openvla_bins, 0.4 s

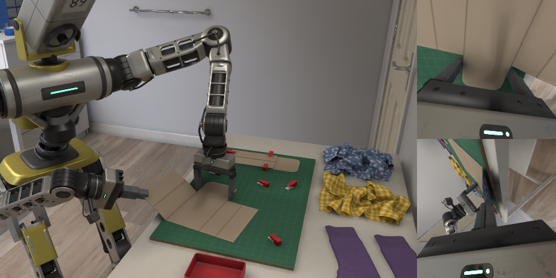R -177 150 1103, 87 19 45, -44 70 56, 0. L 17 153 1205, 0 92 39, -88 -19 44, 100. Base. Camera 638, 0 -92 -39

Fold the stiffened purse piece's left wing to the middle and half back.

151 121 112 128 128 128 0 128 128 128 128 128 128 222 128 128 128
